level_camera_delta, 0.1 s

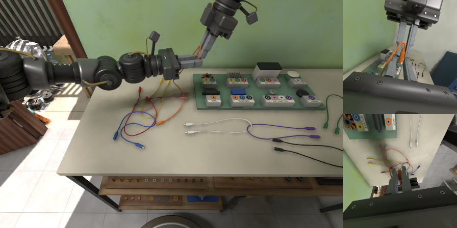R 97 265 475, -34 94 -8, 21 -1 -98, 10. L 85 291 474, 98 0 21, 21 0 -98, 18. Base. Camera 535, 0 77 64, 100 0 0

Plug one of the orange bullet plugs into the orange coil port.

R500500500500500500490 L500500500500500500506 B500500500
